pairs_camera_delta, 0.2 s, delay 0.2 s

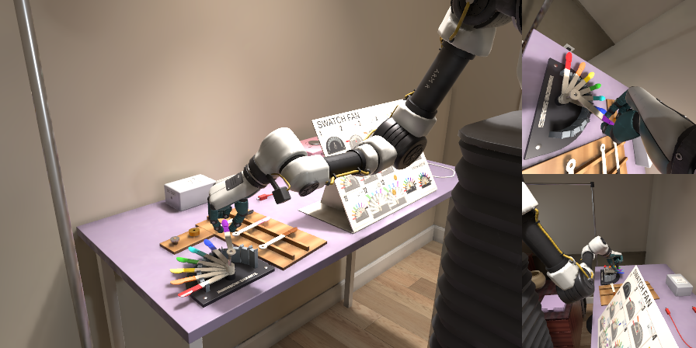R -76 116 927, -9 77 63, -98 3 -18, 2, tips 15 34 124, 16 59 125, 7 44 71, -10 41 62, -21 39 57. Base. Camera 508, -1 -94 -34

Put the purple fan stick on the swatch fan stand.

position x=-3 y=+3 z=+2 rotation rx=+0.6 ry=-0.3 rz=-0.1 grip=-2 thumb thumb_x=+0 thumb_y=+2 thumb_z=-1 index index_x=+0 index_y=-2 index_z=-1 middle middle_x=+0 middle_y=+0 middle_z=+0 ring ring_x=+0 ring_y=+0 ring_z=+0 little little_x=+0 little_y=+0 little_z=+1 | base forward=+0 left=+0 turn_left=+0.0
